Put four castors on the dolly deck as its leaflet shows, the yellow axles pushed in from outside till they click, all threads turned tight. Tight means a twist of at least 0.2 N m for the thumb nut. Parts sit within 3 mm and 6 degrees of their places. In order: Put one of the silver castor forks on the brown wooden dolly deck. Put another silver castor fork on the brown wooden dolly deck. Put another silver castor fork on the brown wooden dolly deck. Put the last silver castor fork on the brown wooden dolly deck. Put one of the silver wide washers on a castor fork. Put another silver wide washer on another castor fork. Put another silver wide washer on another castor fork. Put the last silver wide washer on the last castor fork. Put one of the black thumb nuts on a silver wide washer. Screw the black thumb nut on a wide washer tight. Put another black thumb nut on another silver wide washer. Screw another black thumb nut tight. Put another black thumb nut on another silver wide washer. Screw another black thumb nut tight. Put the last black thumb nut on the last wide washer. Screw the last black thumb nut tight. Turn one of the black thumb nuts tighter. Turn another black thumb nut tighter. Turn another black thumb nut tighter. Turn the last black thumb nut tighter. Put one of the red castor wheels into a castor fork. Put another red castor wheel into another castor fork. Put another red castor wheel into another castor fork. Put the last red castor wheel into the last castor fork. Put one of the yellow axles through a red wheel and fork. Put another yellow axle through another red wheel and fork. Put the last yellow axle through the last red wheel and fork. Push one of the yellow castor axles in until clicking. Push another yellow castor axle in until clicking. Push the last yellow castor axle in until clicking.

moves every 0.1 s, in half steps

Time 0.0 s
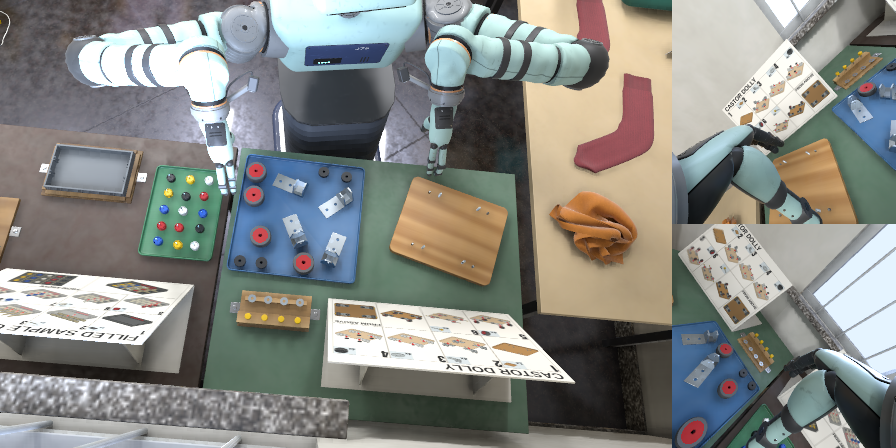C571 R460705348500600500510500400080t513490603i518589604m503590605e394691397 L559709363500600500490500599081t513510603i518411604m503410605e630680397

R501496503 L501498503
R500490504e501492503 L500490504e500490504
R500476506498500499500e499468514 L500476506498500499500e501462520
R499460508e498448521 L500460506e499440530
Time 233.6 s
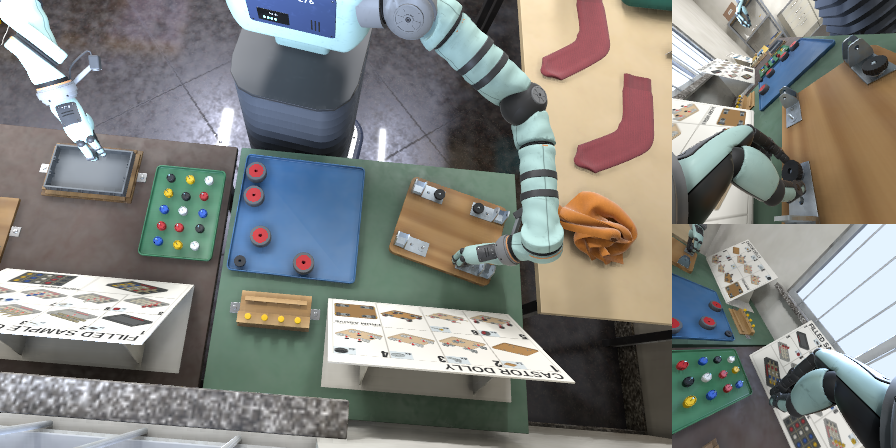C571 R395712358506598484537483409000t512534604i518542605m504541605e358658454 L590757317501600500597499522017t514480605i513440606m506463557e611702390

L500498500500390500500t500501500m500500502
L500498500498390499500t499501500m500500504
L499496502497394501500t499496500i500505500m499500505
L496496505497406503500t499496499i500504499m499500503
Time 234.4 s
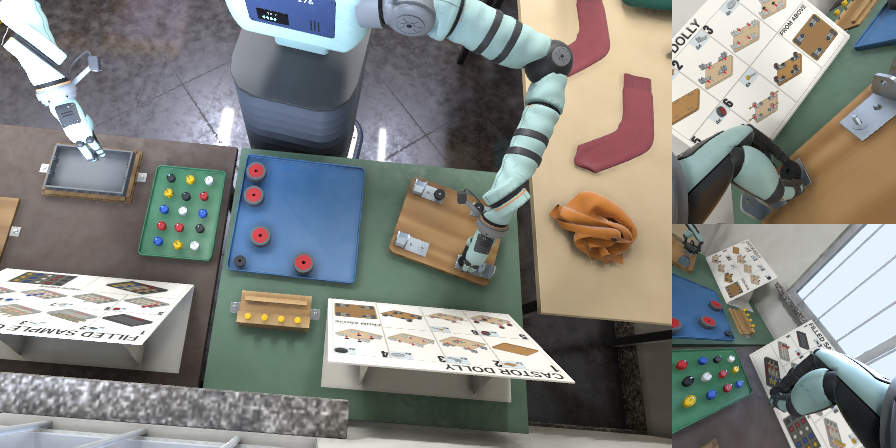C571 R395712358506598484537483409000t512534604i518542605m504541605e358659453 L590757317500600501532499595012t513478604i513442606m505463562e620691405

L503496499500598500500i501508498
L500496500497608501500t499494499m500500497
L497496501499610504500m500500497
L497496501499610502500t498494499
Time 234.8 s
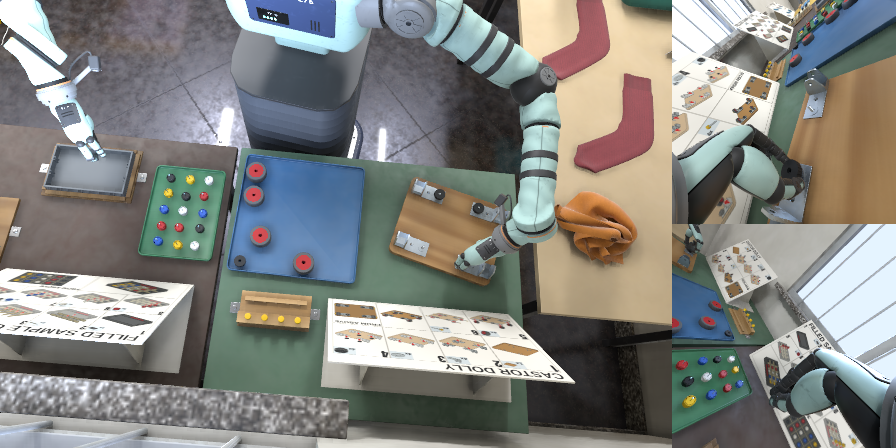C571 R395712358506598484537483409000t512534604i518542605m504541605e358659453 L590758317500600500590500544011t514477604i513443605m505463558e614701396

L497496501500610500500m500500497
L497496501501610498500t499496499i500504499m500500499
L497496501501610498500t500499500i500501500m500500501
L499494502501574498500t500501500i500499500
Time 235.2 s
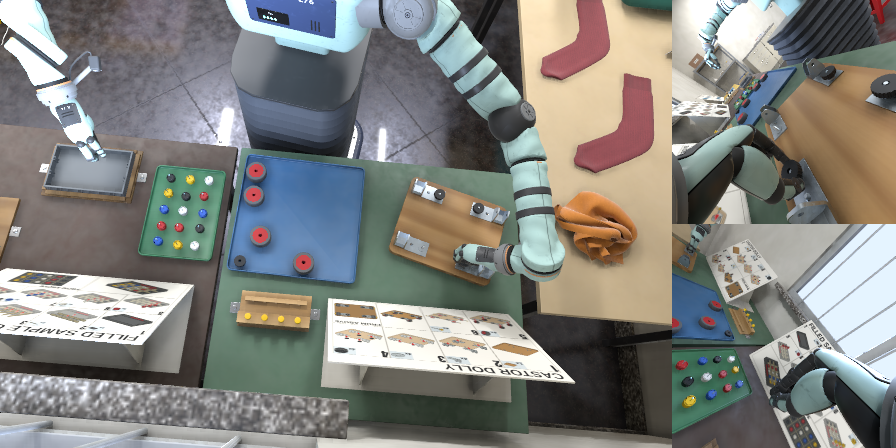C571 R395712358506598484537483409000t512534604i518542605m504541605e358659454 L590758317499600499593501463012t514478604i513443605m505463556e600702376

L499494502501488496500t500501500i500498500
L499496504503420497500t499502500i500498500
L502496505501396498500t500501500
L502498505500390500500
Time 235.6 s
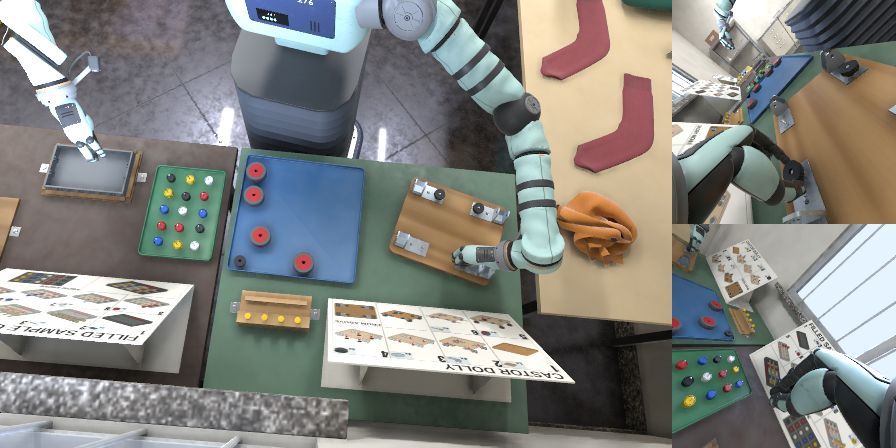C571 R395712358506598484537483409000t512534604i518542605m504541605e358658454 L590757317501600500600499501016t514480605i513441605m505463558e608703385

L501498503500390500500
L502496501500390500500t500501500m500500502
L502496501498390499500t499501500
L499496502498394499500t499496500i500504500m500500504
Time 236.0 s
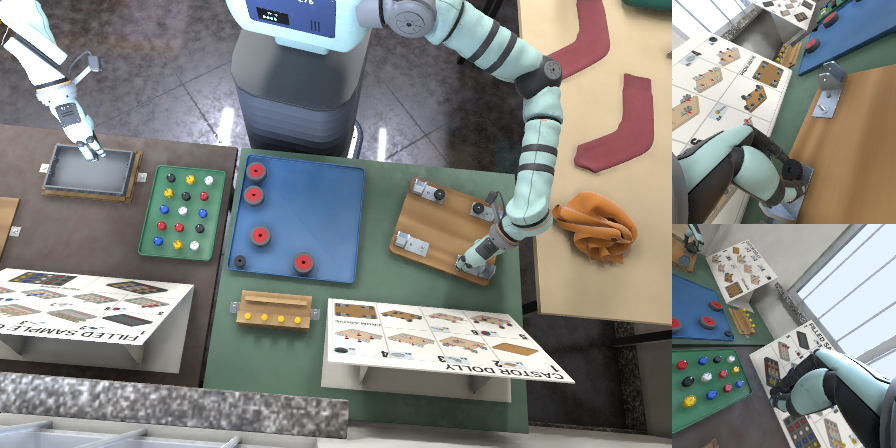C571 R395713358506598484537483409000t512534604i518542605m504541605e358659454 L590758317502600502565498576017t514481605i513440605m505463559e618696402

L496496505497406501500t499495499i500504499
L494496504497416503500t499498500i500501500m500500503e505498515
L497496501495442502500t500499500i500502500
L502496501496476500500t501495499i501506499m500500499
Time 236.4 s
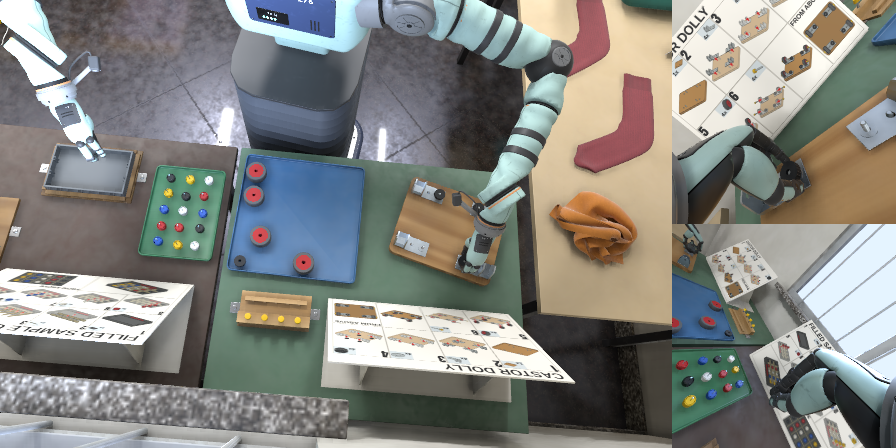C571 R395713358506598484537483409000t512534604i518542605m504541605e358659453 L590757317500600500511500599014t512479605i513442605m505464562e620691405

Lt501492498i501508498m500500497
hold
Lm500500497
L499498502501526498500m500500497
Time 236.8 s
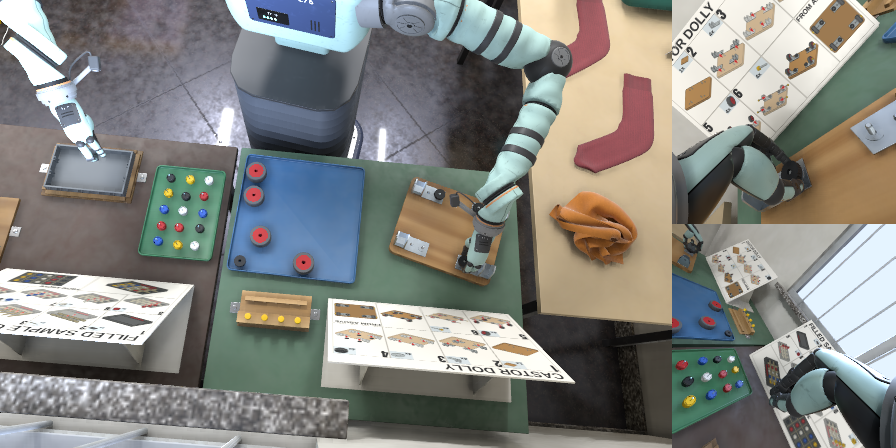C571 R395712358506598484537483409000t512534604i518542605m504541605e358659453 L590758317500600500512500599012t513478604i513444605m505463559e620692405

L499498502503560499500
L502496501500578500500m500500497
L504496501500592500500e485550488
L502496501499604502500
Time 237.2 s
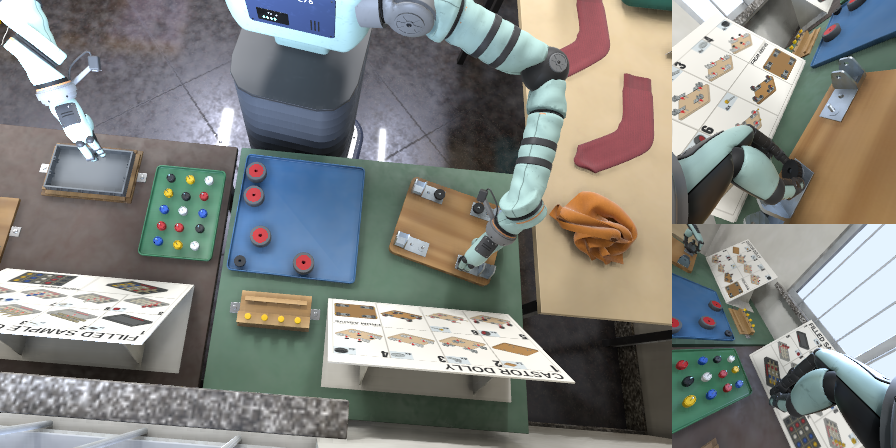C571 R395713358506598484537483409000t512534604i518542605m504541605e358659454 L590758317501600501568499573011t514477604i513443605m505463555e619693402

L497496501499610504500t498494499m500499498
L497496501499610502500
L497496501500610500500
L497496501501610498500t499496499i501505499
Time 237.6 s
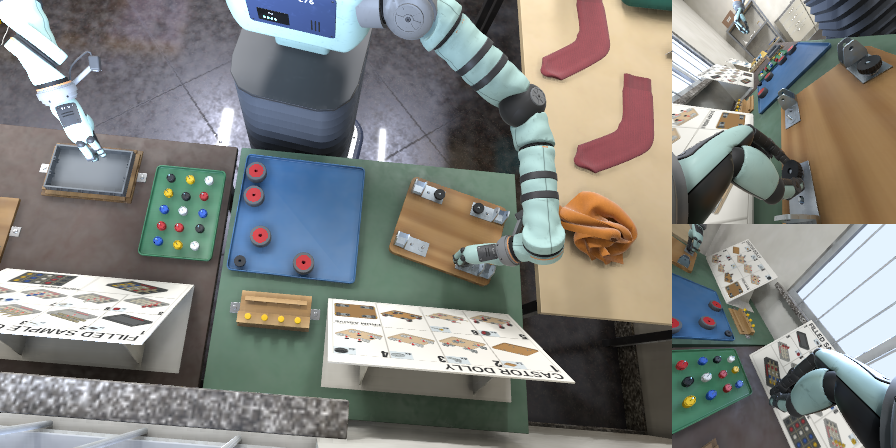C571 R395712358506598484537483409000t512534604i518542605m504541605e358659453 L590758317499600499600501498012t514477604i513444605m505462554e609702387

L499496502501610498500t500499500i500501500m500500501
L499496502501590498500t500501500i500499500
L499496502501508496500t500501500i500499500
L499496504503430497500t500502500i500498500
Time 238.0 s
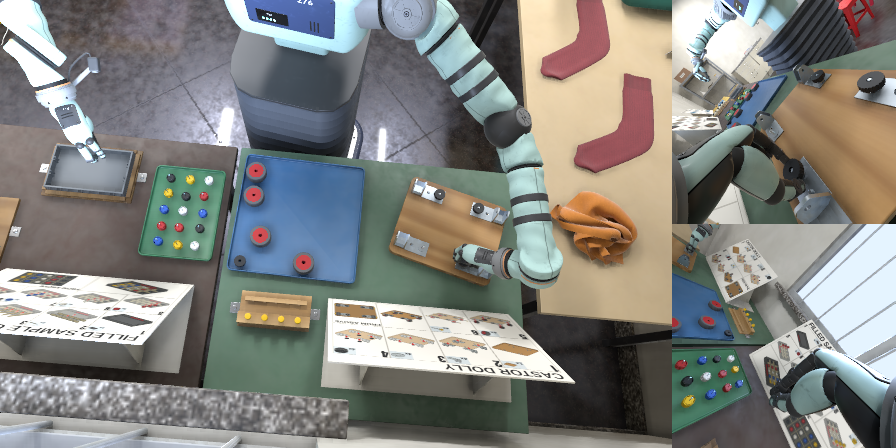C571 R394713357507599484537483409000t512534604i518542605m504541605e358658454 L590757316499600500595501468015t514479605i513442605m505462555e600702375

L502496507503398499500
L504496506501390498500i500499500
L501498503500390500500
L499498502498390499500t499501500m500501503e549466577
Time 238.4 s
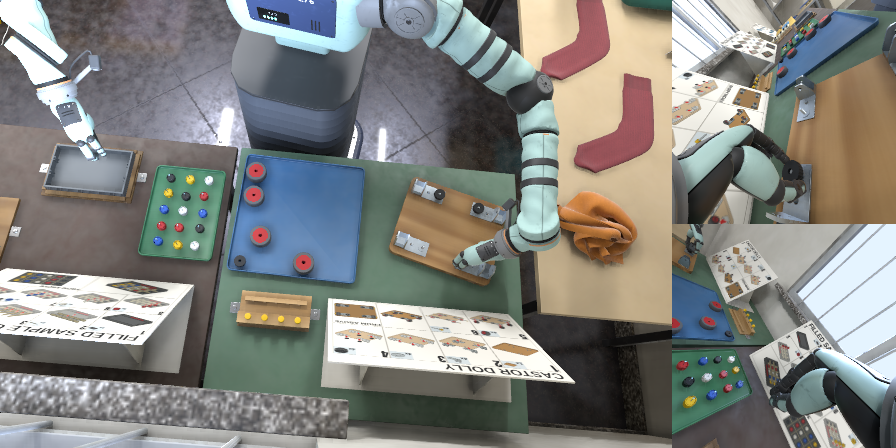C571 R395712358506598484537483409000t512534604i518542605m504541605e358658454 L590758317501600501588499548016t514480605i513441605m505462555e613701394

L501498503498390499500m500501504
L501498503498394499500t499496500i500502500m500501507
L499496504497404501500t499497500e516438513
L493496506497416503500t500493499i501506499m500500501e506490513
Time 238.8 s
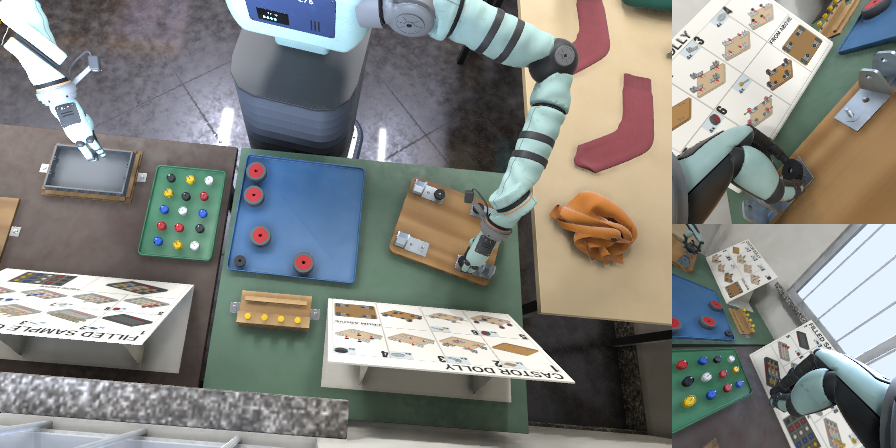C571 R395713358506598484537483409000t512534604i518542605m504541605e358659453 L590758317501600501530498595013t513478605i513442605m505464562e620687403

L495496502497454501500t500499500i500501500m500499501e500534517
L500496500498520499500t500496499i500503499e498524506
L502498501500570500500t501493498i500505499m500500498
L504496500500594500500
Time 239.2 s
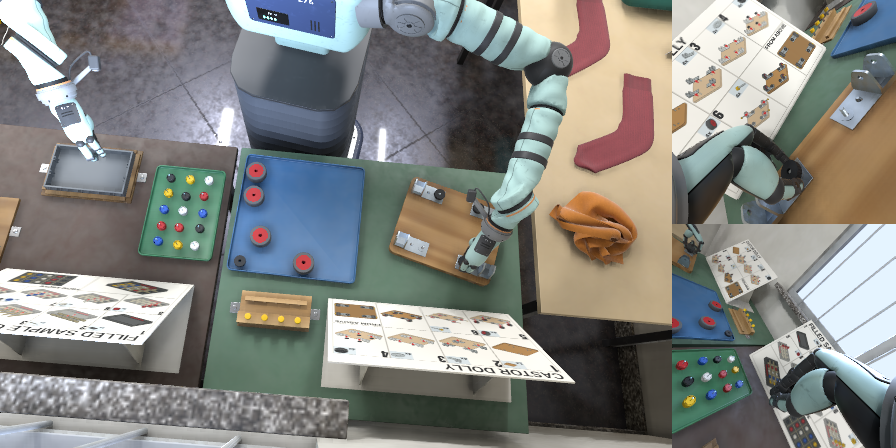C571 R395712358506598484537483409000t512534604i518542605m504541605e358659454 L590758317501600502551498586011t514477604i513443605m505463560e620691404

L500496500499606502500i501506499
L497496501499610504500t498495499m500500497
L497496501499610502500
L497496501500610500500t498494499m500500497
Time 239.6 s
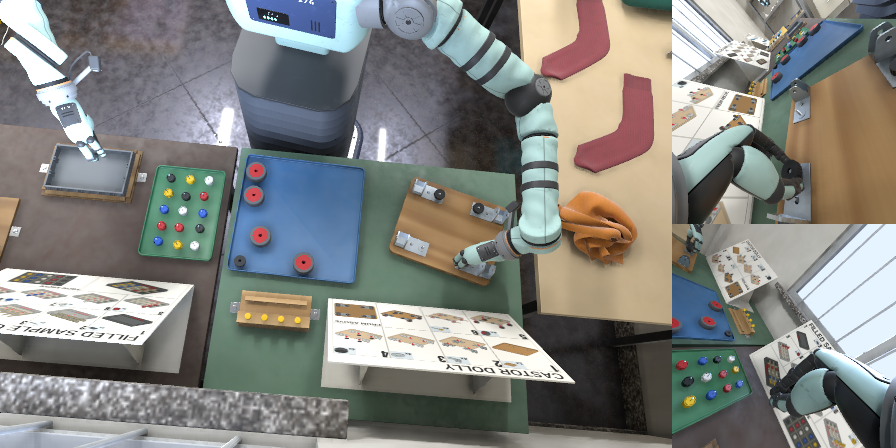C571 R395712358506598484537483409000t512534604i518542605m504541605e358659453 L590758317500600500598500520011t514477604i513443605m505463557e612702393

L497496501500610500500t499495499i500504499
L497496501501610498500t500498500i500501500m500500501
L499494502501594496500t501500500i500499500
L499494502501516496500t500501500i500498500
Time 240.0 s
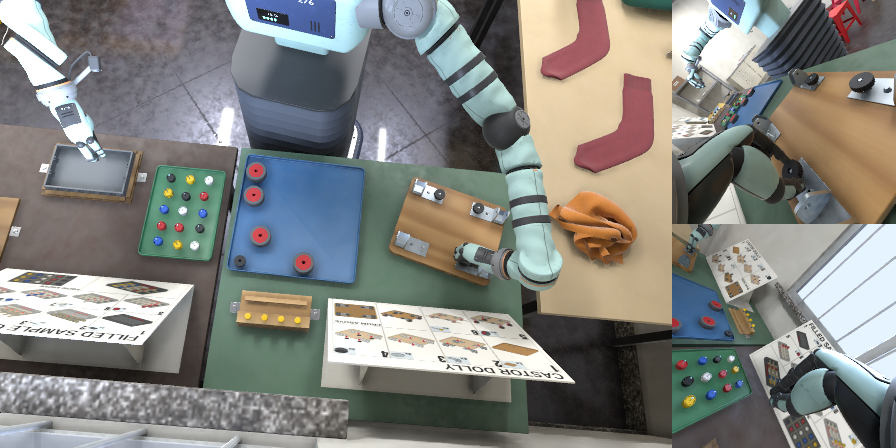C571 R395713358506599484537483409000t512534604i518542605m504541605e358659454 L590757316499600500589501454013t515478605i513442605m505464557e599702374

L499496504501436496500t499502500i500498500
L502496507501400498500
L502496505500392500500
L501498503500390500500
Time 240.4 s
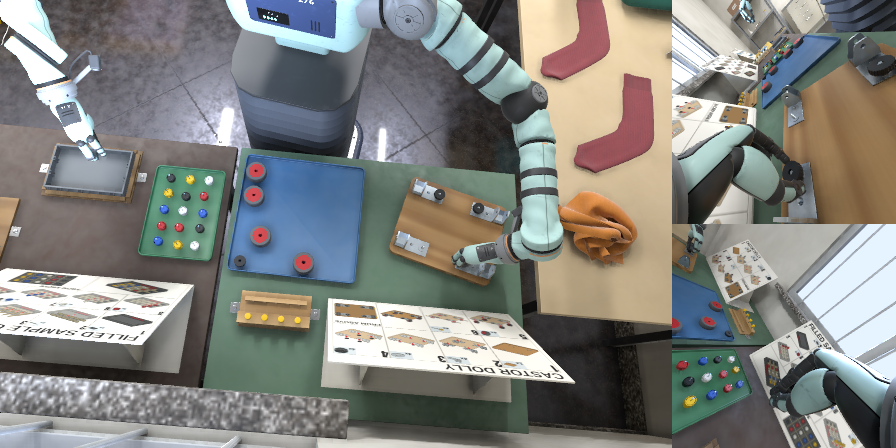C571 R395712358506598484537483409000t512534604i518542605m504541605e358658454 L590757317501600501597499526016t513480605i513441605m505463558e610702389

L502498501500390500500t500501500m500500502
L502498501500390500500m500500503
L499498502498392499500t499496500i500502500m500500504
L496496505497402501500t499497500
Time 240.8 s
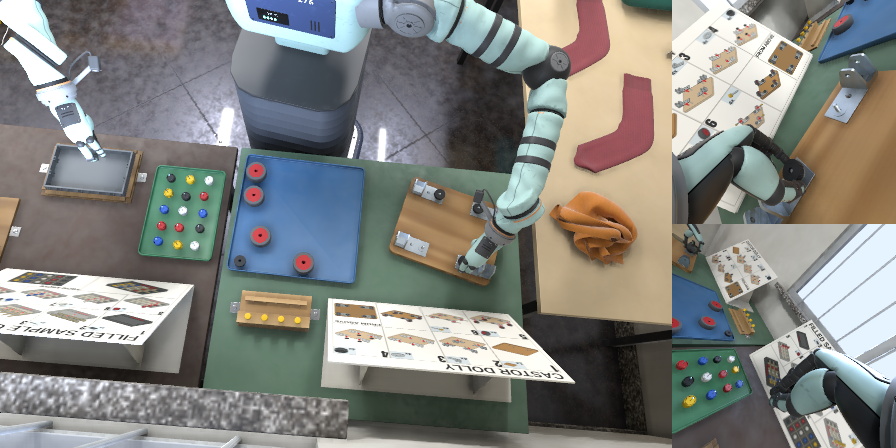C571 R395712358506598484537483409000t512534604i518542605m504541605e358659454 L590758317501600502546498589014t513479605i513441605m505464561e619692402

L493496506497414503500t500493499i501506499m499500500e508482514
L497496503497452501500t501493498i501506499m500500497e499536519
L502498501498522499500t501493498i501507499
L502498501498574499500m500500497e494516489
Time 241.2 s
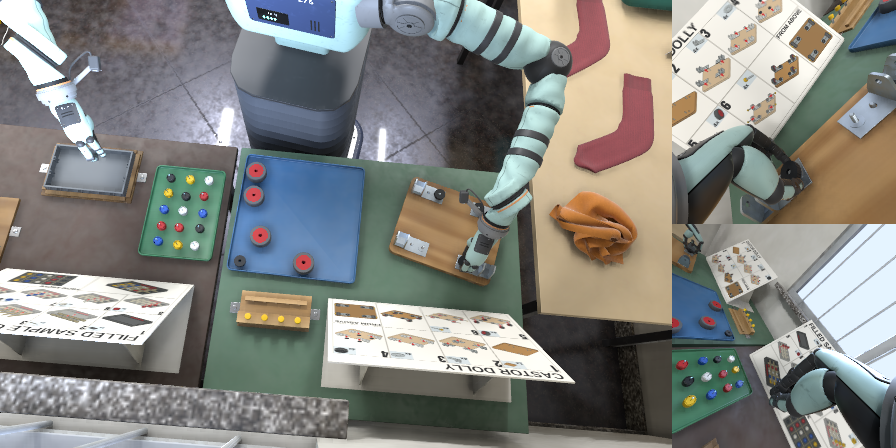C571 R395712358506598484537483409000t512534604i518542605m504541605e358659453 L590758317501600501536498593011t514477604i513443605m505464559e620692405

L504496500498596499500m500500497
L502496501499606502500t499494499
L497496501499610502500t498494499m500500497
L497496501499612502500
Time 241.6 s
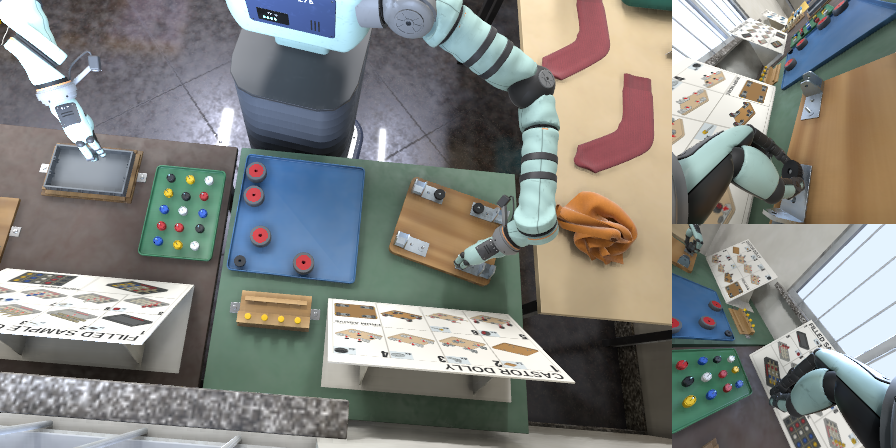C571 R395712358506598484537483409000t512534604i518542605m504541605e358659453 L590757317500600500592500539011t514477604i513443605m505463555e615701397

L497496501500610500500
L497496501500610500500t499496499i500504499m500499499
L497496501501610498500t500499500i500501500m500500501
L497496501501588498500t500501500i500499500
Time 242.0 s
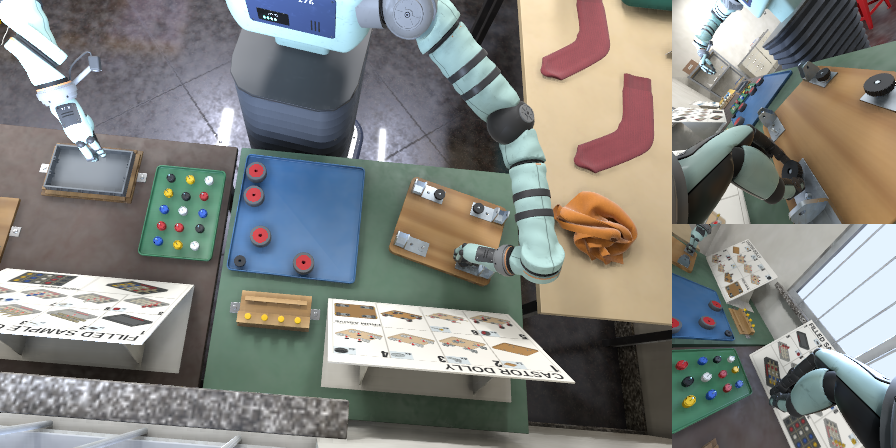C571 R395712358506598484537483409000t512534604i518542605m504541605e358659454 L590757317499600499592501460012t515478605i513443606m505463555e601703377

L497496501503508499500t500501500i500498500
L499496502503430497500t499502500i500498500
L502496505501400498500i500497500
L502496505498392499500t500501500i500499500
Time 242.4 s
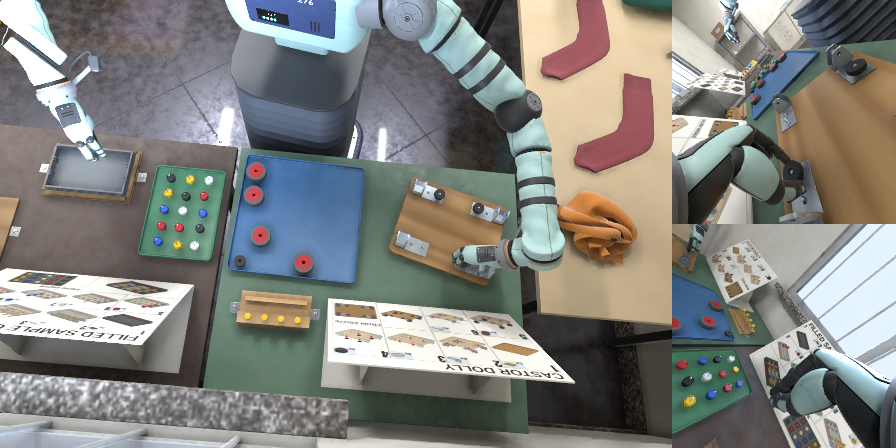C571 R395712358506598484537483409000t512534604i518542605m504541605e358658454 L590757317500600500600499508016t514480605i513440606m505463556e607703384

L501496503500390500500
L499498502500390500500t500501500m500500502
L499498502498390499500t499501500m500500504
L501496503498394499500t499496500i500504500m500500506
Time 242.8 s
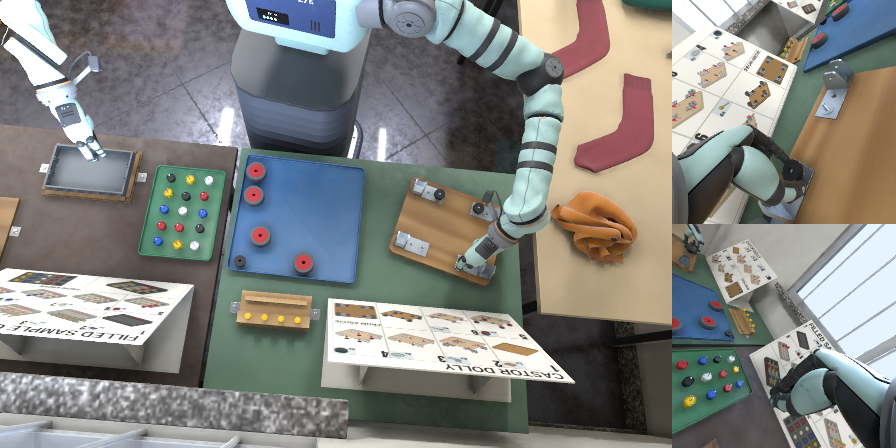C571 R395713358506598484537483409000t512534604i518542605m504541605e358659454 L590758317502600502560498580016t513481605i513440606m505464558e618697402

L499496504497404501500t499496499i500503499e519444518
L494498504497412503500t500492498i500507498m500500501e505498515
L495498502497460503500t500498500i500502500m500500501
L502496501498532499500t501495499i501506499m500500499
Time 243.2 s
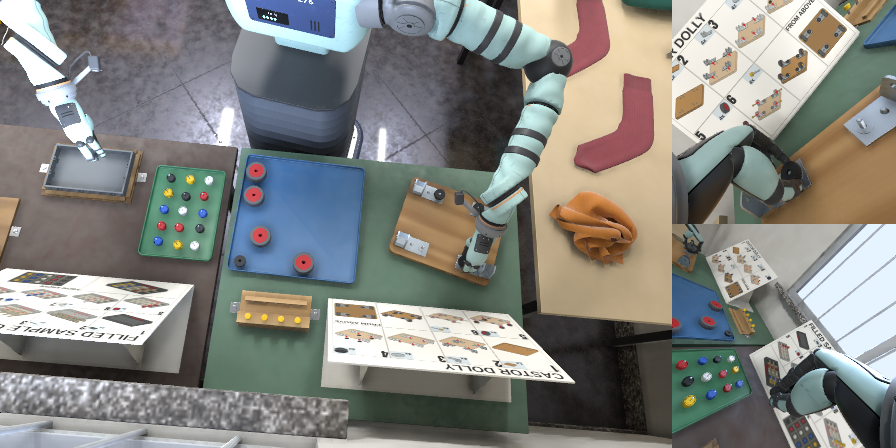C571 R395712358506598484537483409000t512534604i518542605m504541605e358659453 L590758317500600501524499597012t512478604i513442605m505464561e620691405

L504496501501578498500t502493499i501507499m500500498
L503496499500596500500m500500497
L500496500499606502500t499495499m500500497
L497496501499610504500m500500497
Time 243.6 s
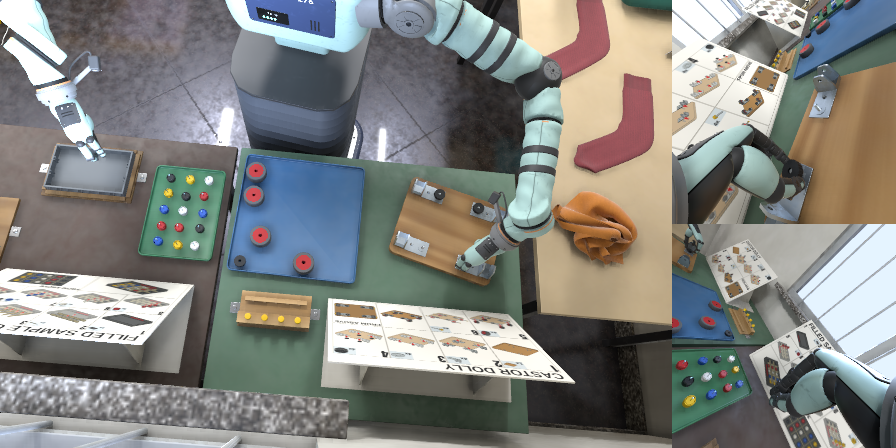C571 R395712358506598484537483409000t512534604i518542605m504541605e358659453 L590757317501600501583499555011t515477604i513443605m505464558e617697400

L497496501499610502500
L497496501500610500500t498494498m500500498
L497496501500610500500t499496499i501504499
L497496501501610498500t500499500i500501500m500500501
